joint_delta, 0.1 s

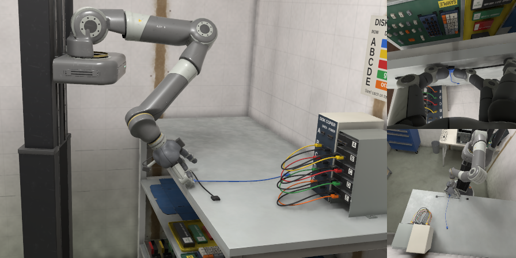R joints -16 89 -32 134 122 107 89, 427 -86 10, 63 18 -76, -13 98 12, 8, tips 0 -17 158, 30 118 162, 0 14 160, -30 112 167. Torso joints 947. Base. Camera 432 -1663 613, 0 97 -26, 100 1 5

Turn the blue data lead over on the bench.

R498498499501502496499492t500504498i500492506m500495498r500492505 B500500500
